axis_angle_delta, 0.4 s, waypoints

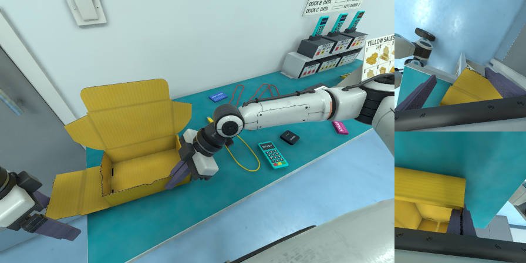R 381 -26 36, 2 61 -79, -100 0 -3, 3. L 387 261 37, 0 -6 -100, 80 60 -3, 128. Base. Head -20 46. Camera 145 -27 486, 65 -24 -72, -34 -94 0

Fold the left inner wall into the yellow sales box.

right position: -0.1 0.3 -0.8; rotation: -0.99 -0.01 0.17 2.4; gripper: 0.0
left position: -0.2 -2.1 0.5; rotation: -0.30 0.22 -0.93 0.5; gripper: 12.8
base: 0.0 0.0 0.0
